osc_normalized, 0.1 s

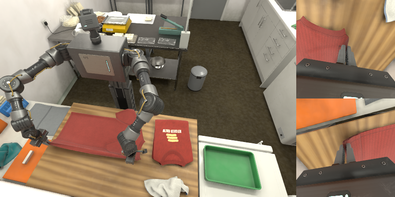R 595 -318 92, 0 0 -100, -100 -1 0, 8. L 589 324 92, -1 0 -100, 100 1 -1, 4. Base. Camera 857 511 1143, -59 -14 -79, -19 98 -3

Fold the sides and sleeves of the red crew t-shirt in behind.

[0.041, 0.000, -0.045, 0.000, 0.000, 0.000, 0.85, 0.039, 0.000, -0.042, 0.000, 0.000, 0.000, 1.00, 0.000, 0.000, 0.000]
